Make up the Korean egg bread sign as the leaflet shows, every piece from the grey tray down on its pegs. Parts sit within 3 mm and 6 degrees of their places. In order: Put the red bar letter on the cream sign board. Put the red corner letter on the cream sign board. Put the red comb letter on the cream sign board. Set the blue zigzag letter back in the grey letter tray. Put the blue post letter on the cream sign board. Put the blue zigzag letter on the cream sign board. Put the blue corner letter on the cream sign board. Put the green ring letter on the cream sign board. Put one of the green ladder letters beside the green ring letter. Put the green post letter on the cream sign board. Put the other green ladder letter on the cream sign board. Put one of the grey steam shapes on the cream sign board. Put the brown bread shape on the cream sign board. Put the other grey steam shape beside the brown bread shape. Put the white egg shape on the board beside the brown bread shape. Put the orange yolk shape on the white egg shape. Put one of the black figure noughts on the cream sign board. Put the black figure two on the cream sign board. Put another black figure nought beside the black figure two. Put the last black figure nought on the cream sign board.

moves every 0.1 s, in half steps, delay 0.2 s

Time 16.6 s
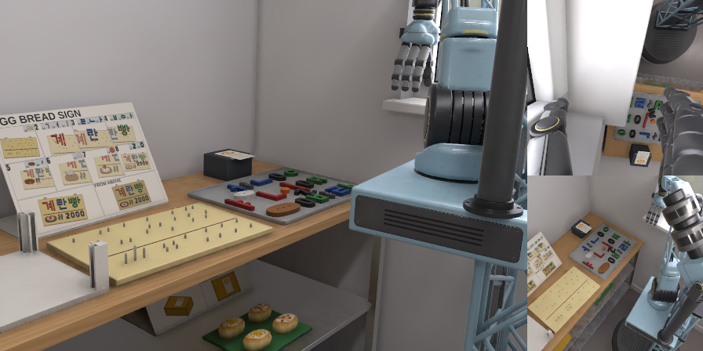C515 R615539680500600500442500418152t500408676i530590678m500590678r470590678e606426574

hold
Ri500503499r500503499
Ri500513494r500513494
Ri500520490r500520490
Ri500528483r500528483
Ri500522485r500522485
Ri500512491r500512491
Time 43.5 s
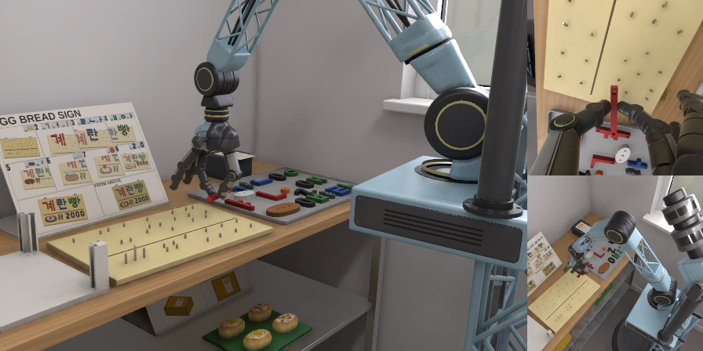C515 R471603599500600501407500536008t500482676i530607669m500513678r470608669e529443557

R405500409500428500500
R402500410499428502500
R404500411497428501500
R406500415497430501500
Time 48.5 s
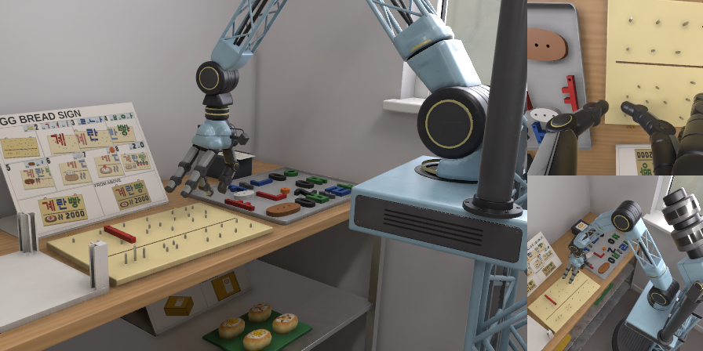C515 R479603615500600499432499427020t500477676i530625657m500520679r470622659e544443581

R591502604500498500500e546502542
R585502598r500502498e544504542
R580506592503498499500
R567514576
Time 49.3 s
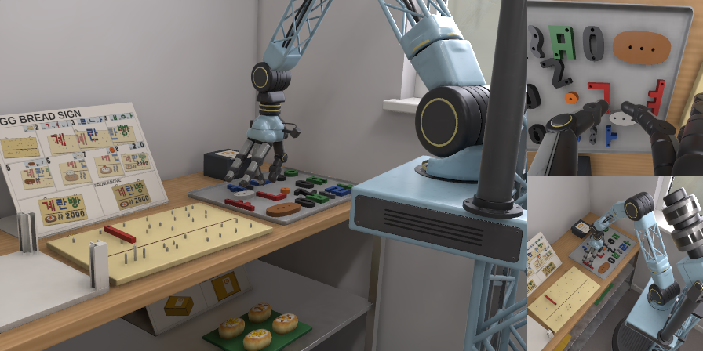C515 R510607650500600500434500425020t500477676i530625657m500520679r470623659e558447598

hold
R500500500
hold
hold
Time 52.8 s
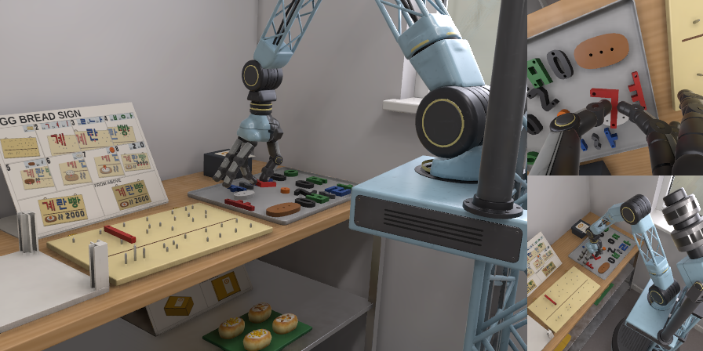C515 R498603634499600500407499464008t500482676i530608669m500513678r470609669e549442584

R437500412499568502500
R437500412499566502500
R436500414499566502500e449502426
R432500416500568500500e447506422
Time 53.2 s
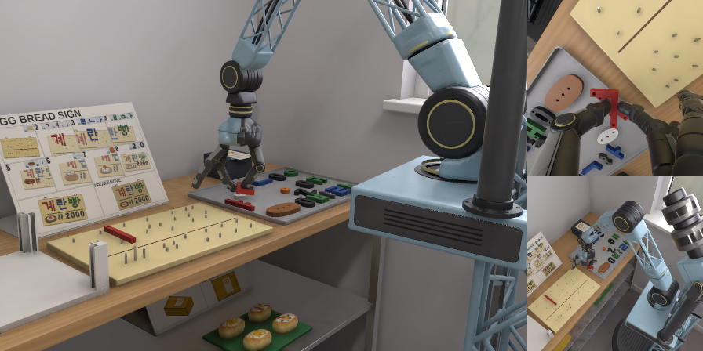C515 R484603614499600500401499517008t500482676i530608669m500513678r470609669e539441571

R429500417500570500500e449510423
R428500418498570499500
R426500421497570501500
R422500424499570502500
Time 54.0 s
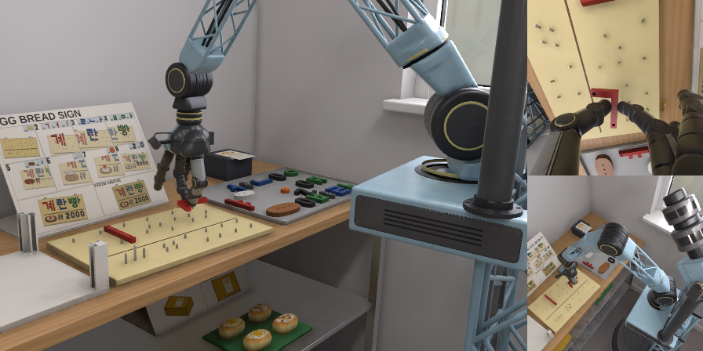C515 R456603585500600500454500589008t500482676i530608669m500513678r470609669e519447541

R415500433499570502500
R412502434499570502500
R411500436500570500500e456550423
R410500437500570500500
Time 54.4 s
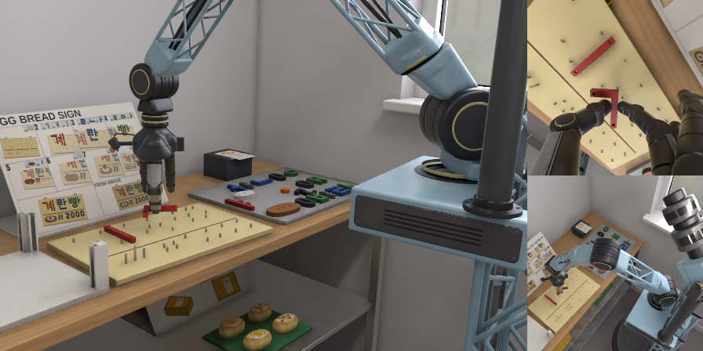C515 R436603570500600500508500600008t500482676i530608669m500513678r470609669e510455527

R413502440500566500500
R420506444499562502500
R429512451499556502500
R442518457499548502500
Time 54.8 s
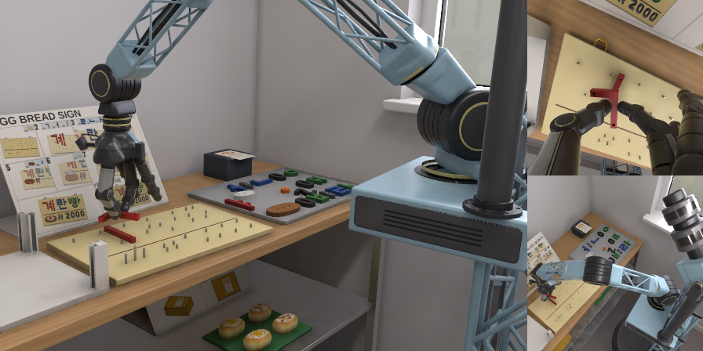C515 R421604560501600500547500588008t500482676i530608669m500513678r470609669e502466513

R457524470502536501500
R475526483502520501500
R489524492499510502500
R497514501
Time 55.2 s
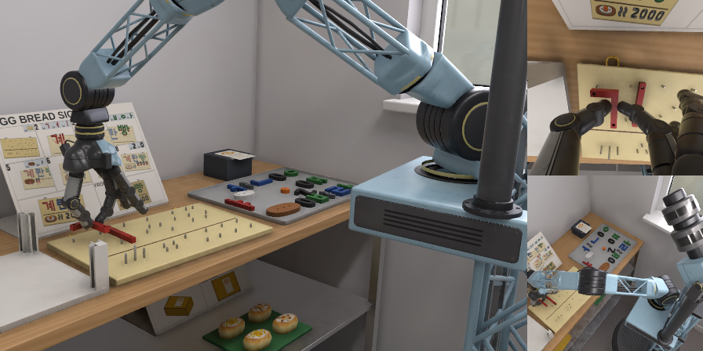C515 R412608553501600500568499573008t500482676i530608669m500513678r470609669e496475507

hold
hold
hold
R503502499502500501500
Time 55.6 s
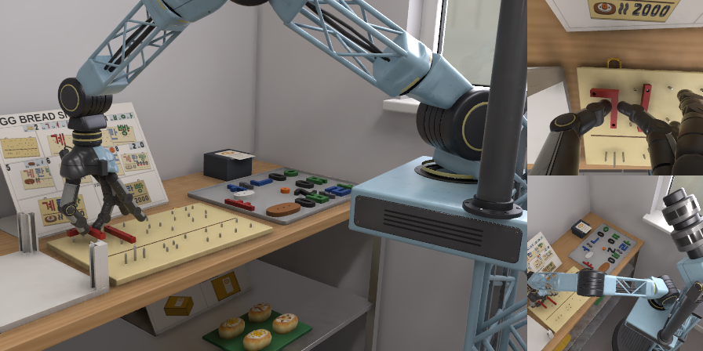C515 R411610553500600499570500572008t500482676i530608669m500513678r470609669e496476508

R506506499
R508508499
R504510501
R502510501
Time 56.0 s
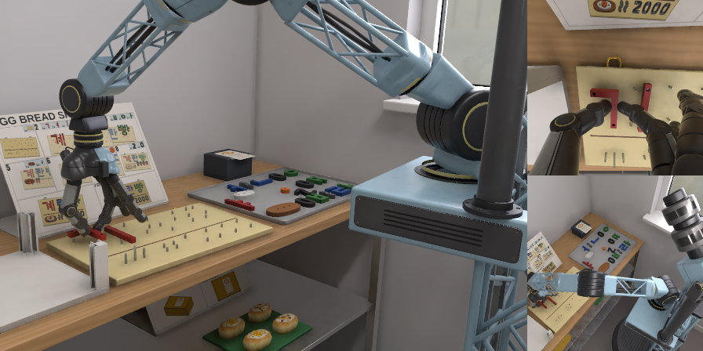C515 R412611553500600500570500572008t500482676i530608669m500513678r470609669e496476507

R500510500
R500510500
R500510500
hold
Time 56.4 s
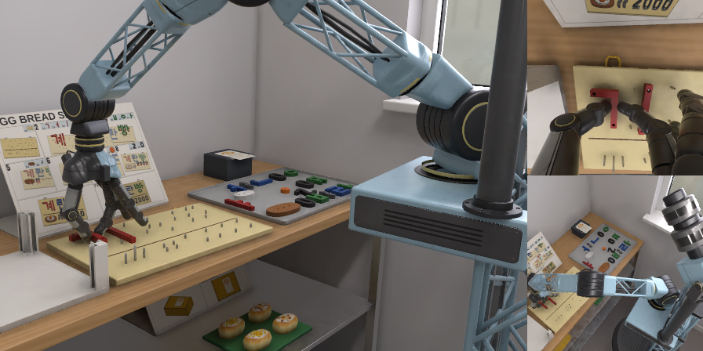C515 R412613553500600500570500572008t500482676i530608669m500513678r470609669e495477507

hold
hold
hold
R500498500m500497499r500505497
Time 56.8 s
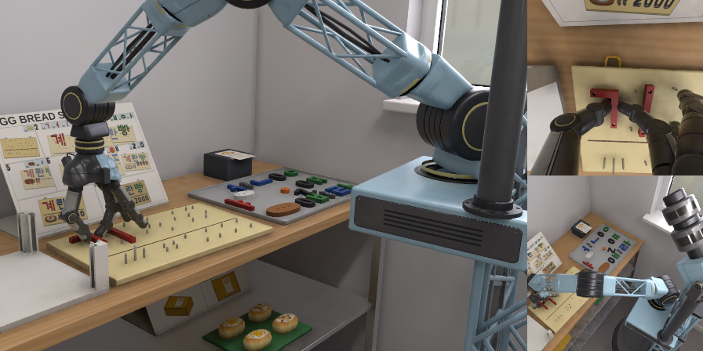C515 R412614553500600500570500572008t500482676i530608669m500514678r470609669e495477507

Rt500501500m500499500r500502499
Rt500499500m500501500r500499500
R502498501r500498501
Rt500499500r500498501
R502494501t500498500m500501500r500497502
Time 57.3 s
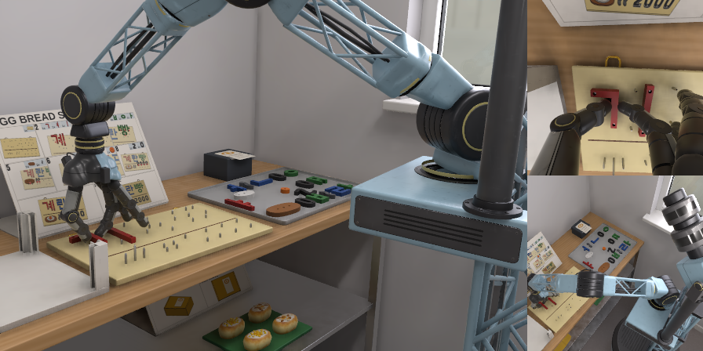C515 R412614553500600500570500572010t500482676i530608669m500515678r470610669e495477507

R500484500t500497500m500503500
R503468502t500494500i500505496m500507500r500503498
R516456516t500491500i500511492m500510500r500512492
R534456536t500489500i500513491m500512500r500514489e522466503
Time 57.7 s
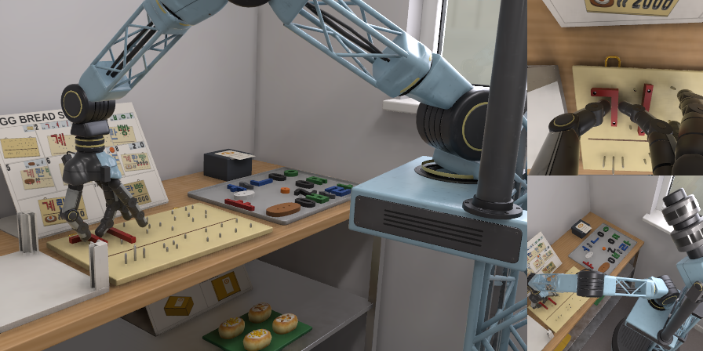C515 R412612553500600500570500572014t500479676i530608669m500517678r470607671e496475507

R555466558501502498500t500488500m500512500r500512491e526460515
R570478571t500488500i500506495m500512500r500508494e527458528
R579488582t500488500i500503497m500512500e526458540
R584494585500500500500t500487500i500503497m500512500r500502498e524462543
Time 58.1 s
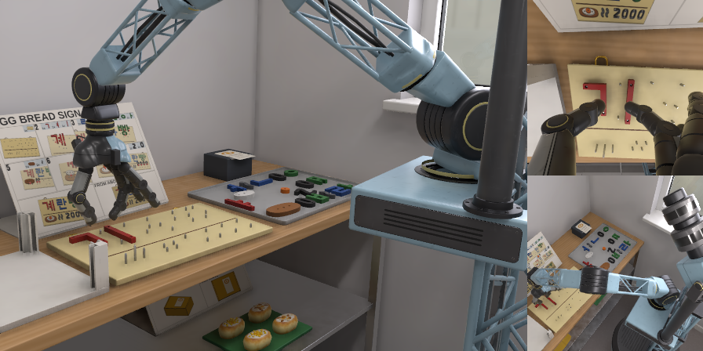C515 R420604560500600501570500571039t500468676i530621660m500530678r470621660e501467510

R584500585t500487500m500512500e520466545
R583500584500496500500t500487500m500512500r500502498e520470548
R578500581501482498500t500488500m500512500r500503497
R574498576501464498500t500488500m500512500
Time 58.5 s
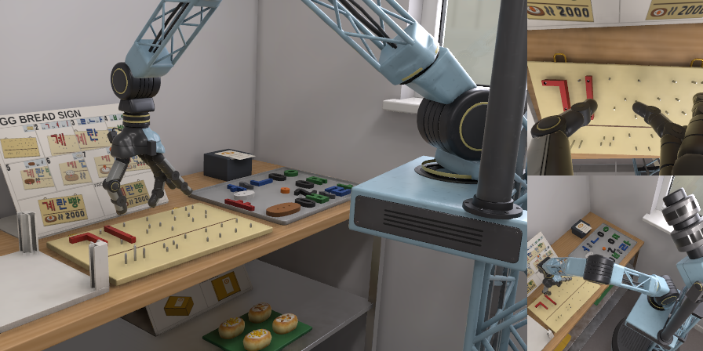C515 R437603577499600501570500571067t500454676i530624657m500544678r470622659e506460520

R569498570501448498500t500488500m500511500
R569498570501442498500t500488499m500511499
R566500566501440498500
R566500566501438498500m500505500
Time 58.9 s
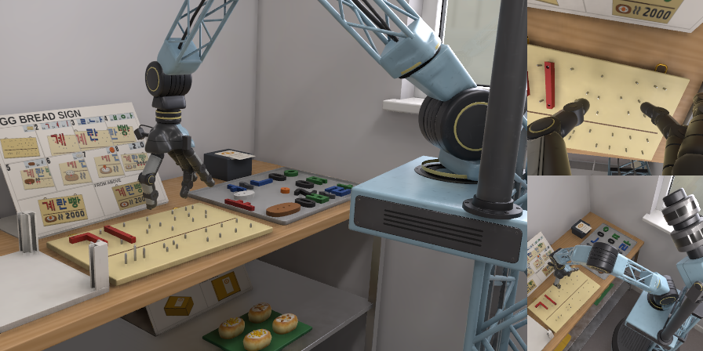C515 R452603592499600501548500588095t500440677i530624657m500558679r470622659e512453533

R567498568501438498500m500502500
R567498568498438499500t500499500
R567498568498440499500
R567500568500440500500
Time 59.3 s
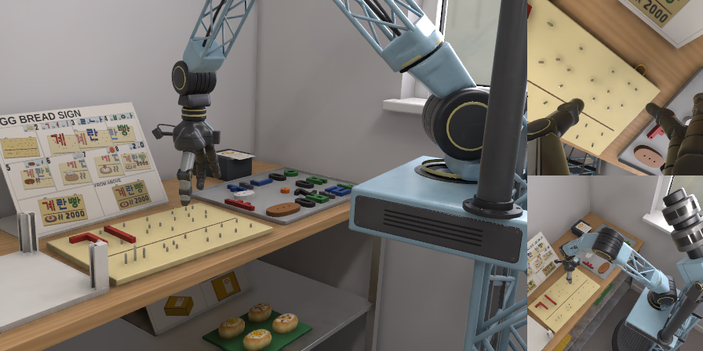C515 R465603605500600501506499600107t500434676i530624657m500564678r470622659e519449547

R566500566501440498500
R565502565501440498500
R558506560501444498500
R551510553500452500500
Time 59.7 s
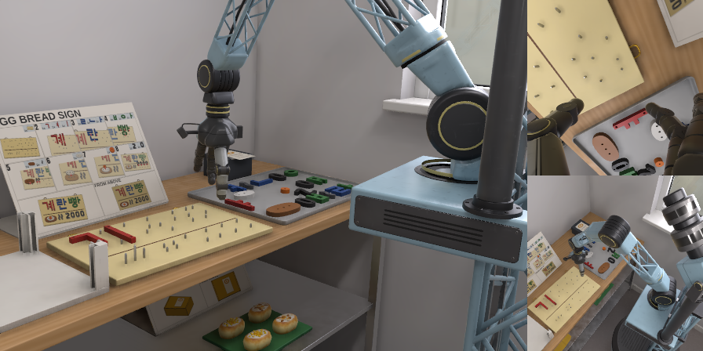C515 R478603618500600501464500593107t500434676i530624657m500564678r470622659e527446561

R544514542500460500500
R535520534500468500500
R521524522500480500500
R509526511500490500500
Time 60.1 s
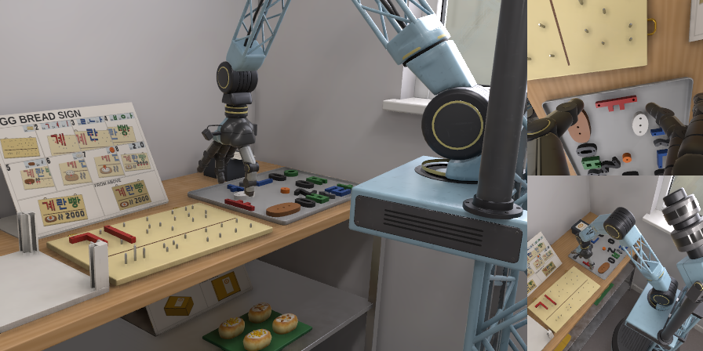C515 R488605628500600501435500576107t500434676i530624657m500564678r470622659e532446571

R503516502
hold
hold
hold
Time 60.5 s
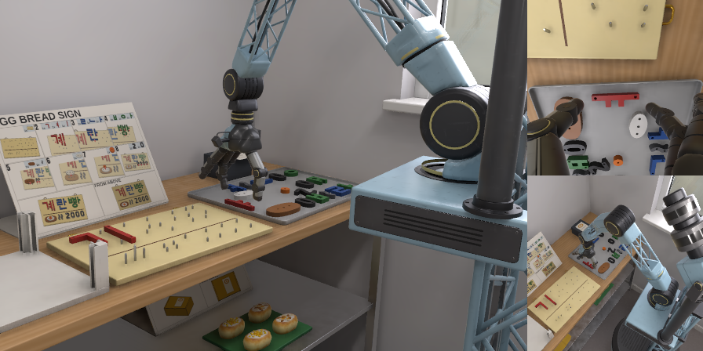C515 R490609630500600500430500572107t500434676i530624657m500564678r470622659e531447574

hold
R499512502
R498524503
R498534503
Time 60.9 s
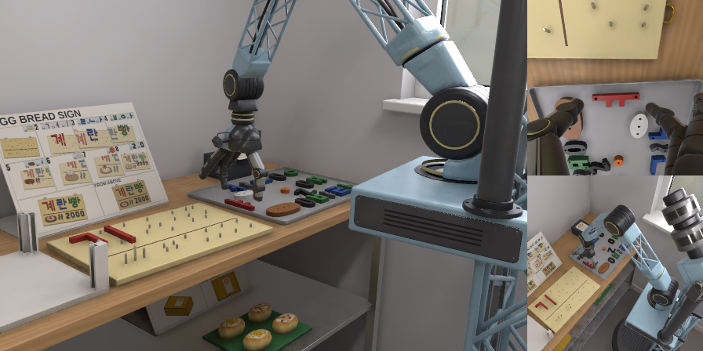C515 R490610630500600501430499572107t500434676i530624657m500564678r470622659e531448574

R499534502
R500528500
R500522500
hold
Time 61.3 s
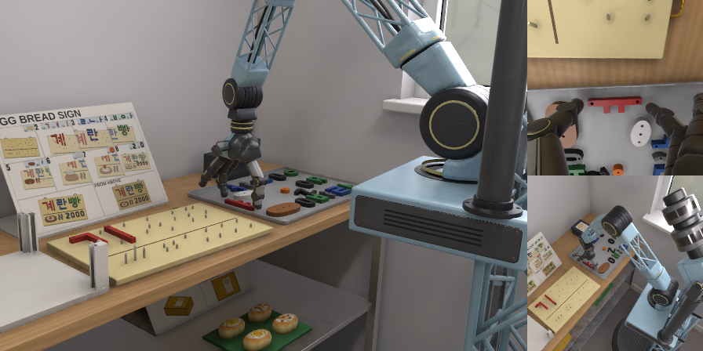C515 R490616631500600500430500572107t500434676i530624657m500564678r470622659e528452577

hold
hold
hold
Rt500503500m500497500r500503497
Rt500506500m500494500
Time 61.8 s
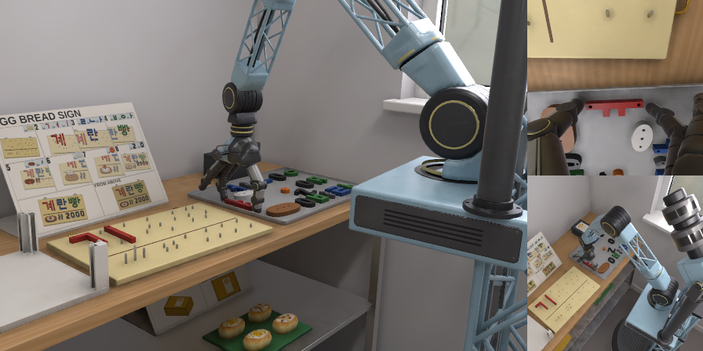C515 R490617631500600500430500572107t500434676i530624657m500564678r470622659e528452578

hold
Rt500504500m500494500r500503497
Rm500495500
Rt500498500m500498500
Rt500501501i500497503m500494501r500502498
Rt500502501i500493505r500499501
Rt500505500i500493506m500493500r500497502
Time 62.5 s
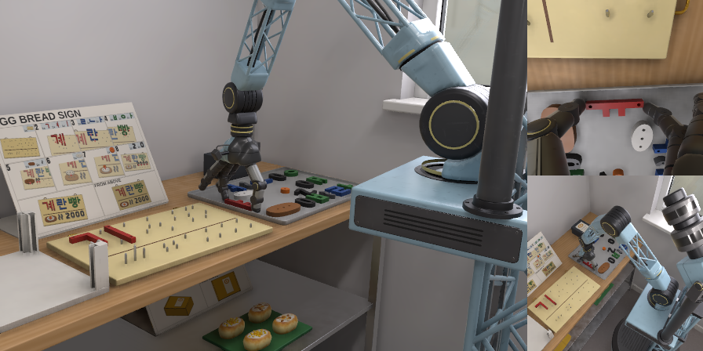C515 R490617631500600500430500572099t500437676i530624657m500559678r470621660e528452578

Ri500492506m500494500r500497502
R500500500i500494505r500497502
R500482500i500492505r500494504
R499462497500498500500i500493504m500494500r500493505
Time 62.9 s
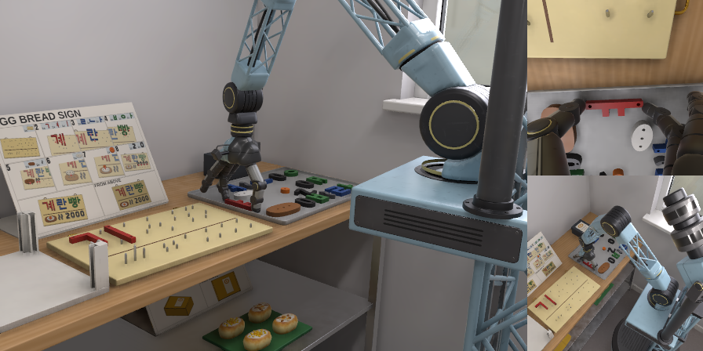C515 R490617631500600501430499572096t500438676i530616664m500557678r470617663e528452578

R491442484500484500500e522466464
R481436465500464500500i500498501r500495503
R467450446500446500500
R464468433501434498500
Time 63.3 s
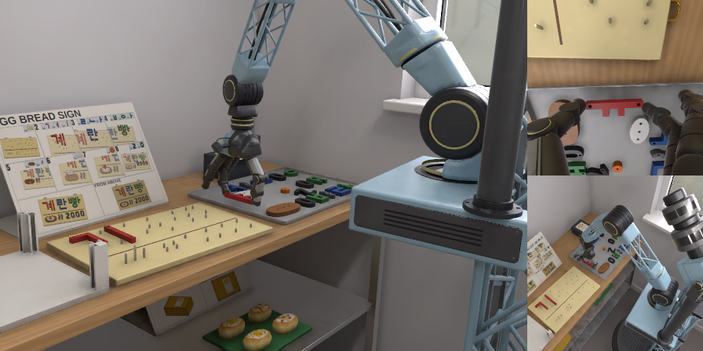C515 R489609629499600500426499567096t500438676i530608669m500557678r470610668e532446572

R461486427501428498500
R458494424500428497500
R458498424498430499500
R455500428498428499500
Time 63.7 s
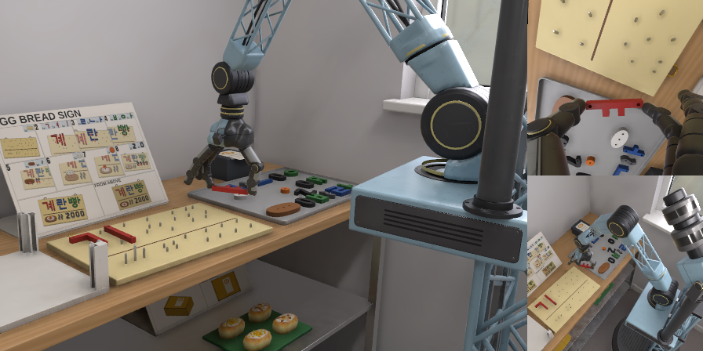C515 R481603616499600501404499527096t500438676i530608669m500557678r470608669e535443567

R455500428500428500500
R454500429500428500500
R451500430500430500500
R448500432498428499500
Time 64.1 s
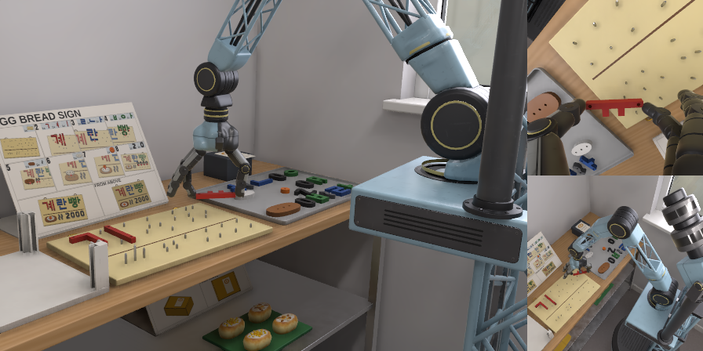C515 R473603601500600501403500476096t500438676i530608669m500557678r470608669e534442565

R445500435498428499500
R443500438500428500500
R440500439500430500500
R437500439500430500500
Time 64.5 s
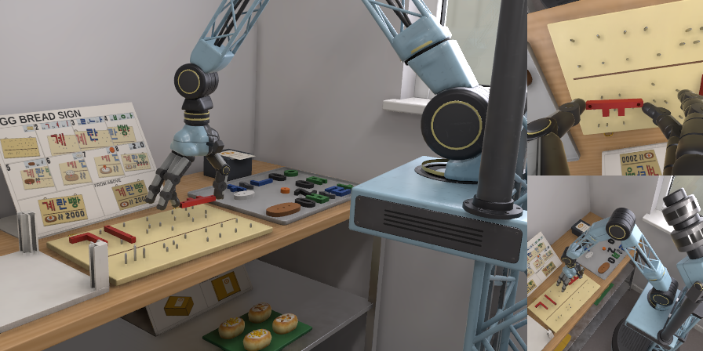C515 R462603588501600500427501432096t500438676i530608669m500557678r470608669e531444565

R434500444499430502500e471522504
R433500449499428502500
R432500450498428499500
R431500452500428500500
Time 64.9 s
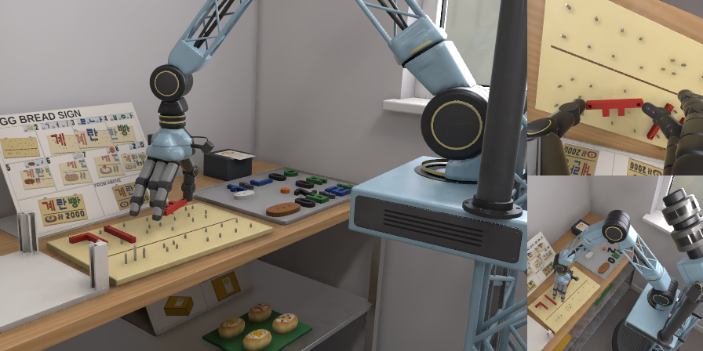C515 R449603576500600501468501405096t500438676i530608669m500557678r470608669e525449566

R428502453500430500500
R430502454500430500500
R433506456500432500500
R438510459500438500500
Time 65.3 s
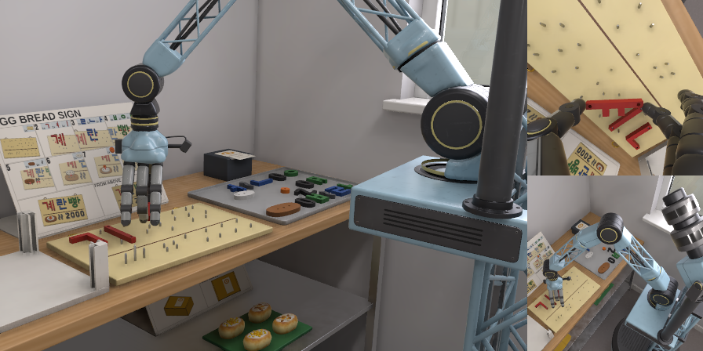C515 R435603566501600501519500402096t500438676i530608669m500557678r470608669e518456568

R449514465500448500500
R456520472499458502500
R473526483499472502500
R487528491499484502500
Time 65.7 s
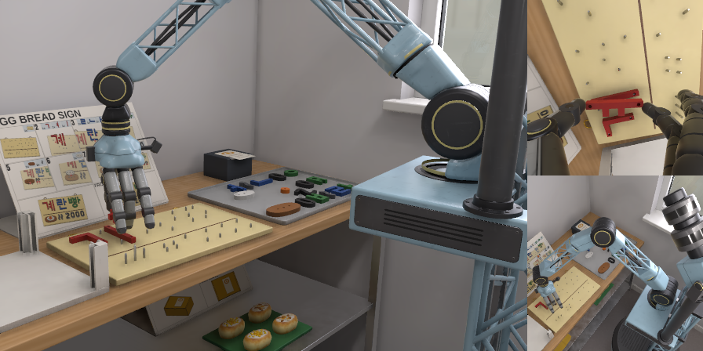C515 R423606558502600501557500418096t500438676i530608669m500557678r470608669e510464570

R495520497
hold
hold
R500498500500500500500
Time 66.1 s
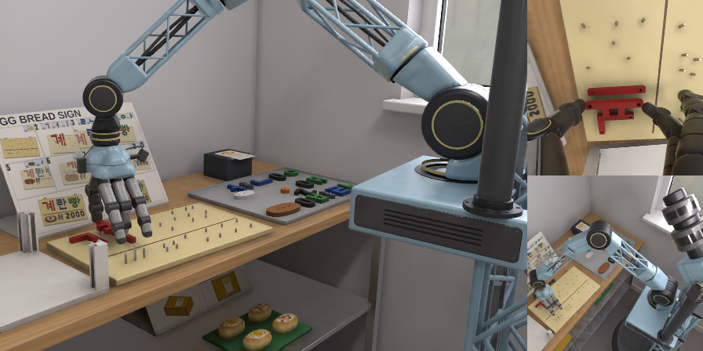C515 R420611557501600500565500424096t500438676i530608669m500557678r470608669e508468571

R500498500
hold
R502500497
R502504494501498498500
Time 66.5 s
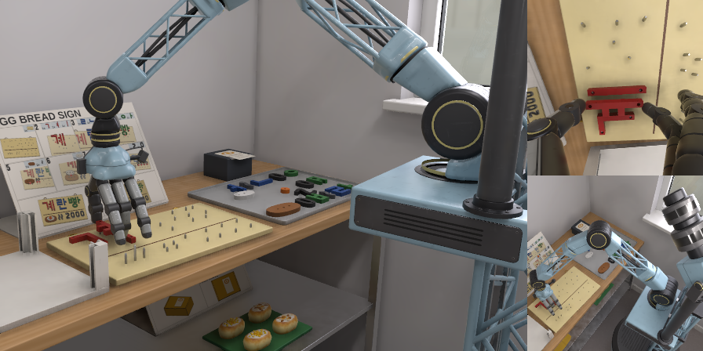C515 R420610557501600500565500424096t500438676i530608669m500557678r470608669e508468571

R503506492
R502508494503498499500
R501510496
R500512497
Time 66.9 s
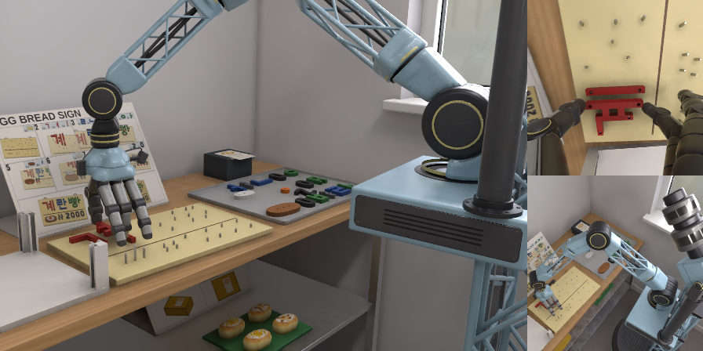C515 R420611556502600501566500425096t500438676i530608669m500557678r470608669e507468570

R500512500
R502512501
R502508501
hold
